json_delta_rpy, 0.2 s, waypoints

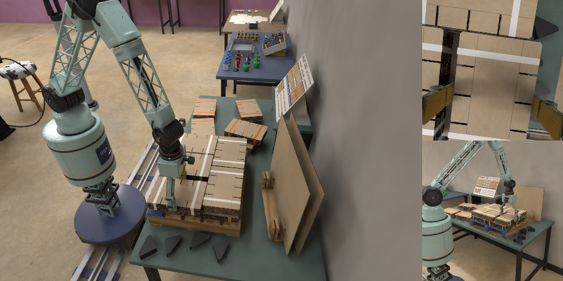R 651 -274 172, 0 0 -100, 0 -100 0, 150. Base. Camera 941 -961 1055, -15 76 -63, 98 17 -3

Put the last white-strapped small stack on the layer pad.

{"arm": {"position": {"x": 0.1, "y": 0.0, "z": -0.1}, "grip": 0.92}, "base": {"forward": 0.0, "left": -0.2, "turn_left": 0.0}}
